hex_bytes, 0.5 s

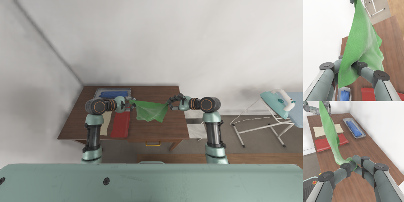R 112 527 354, -63 63 46, 43 -21 88, 0, tips 0 -2 145, 12 6 148, -12 6 146. L -105 528 354, 61 62 50, 0 63 -78, 0, tips 0 4 146, 12 -3 147, -12 -5 147. Base. Head 0 55. Camera 1693, 0 82 57, 100 0 0

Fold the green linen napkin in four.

7D88077FD7897C83A5FFF8008008008008008008008008007D480B7FF80C7C57FDFFF800800800800800800800800800800800800800800
